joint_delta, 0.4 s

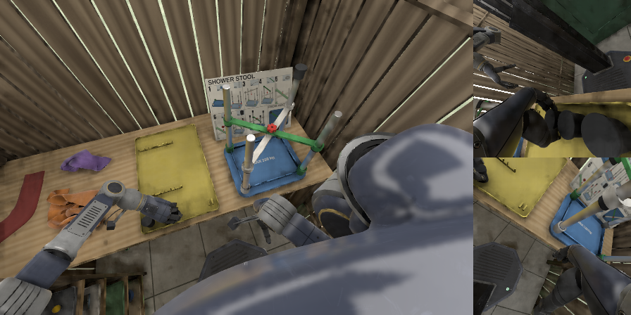R joints -14 -44 -11 133 -20 -81 36, 167 -169 927, -40 2 -92, 88 -26 -39, 96, tips 15 -12 123, 21 106 124, 4 106 125, -13 107 122, -28 104 102. L joints 46 46 -99 61 102 -77 -146, 375 113 834, 12 -39 -91, 85 51 -10, 30, tips 15 -23 124, 24 -68 125, 6 -69 126, -10 -40 61, -21 -39 55. Torso joints 725. Base. Head -27 59. Camera 93 -30 1571, 47 -23 -85, -45 -89 0

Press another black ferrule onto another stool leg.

R500499500500500501500500 L521520506560497483546486t501487498i499504499m500507498r500499496l500499497 B500500500
